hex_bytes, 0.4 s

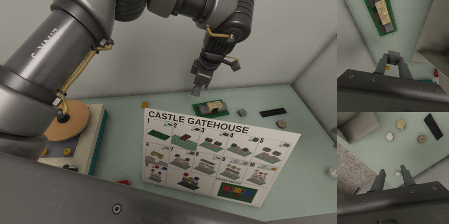R 495 411 194, 0 100 0, 39 0 92, 43. L 108 432 406, -13 99 4, -32 0 -95, 30. Base. Camera 626, 0 82 57, 100 0 0

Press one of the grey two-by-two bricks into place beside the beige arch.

8008008008008008009C98477E68697627FE34FFFF800800800
